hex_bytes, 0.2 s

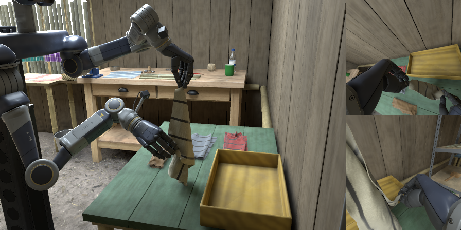R -7 393 875, 71 70 6, 31 -24 -92, 0, tips 16 40 125, 22 52 126, 3 46 125, -13 47 122, -28 49 110. L 27 202 964, 0 100 -2, -95 0 -31, 0, tips 15 -39 125, 22 -52 126, 4 -50 125, -12 -47 122, -28 -49 110. Base. Camera 580, -1 30 95, 100 2 0

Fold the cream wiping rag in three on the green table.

8378737BA8C47886E4FEA8008008008008008008008008008008008008008008007B17A282A7FB817943FFF800800800800800800800800800800800800800800800800800800
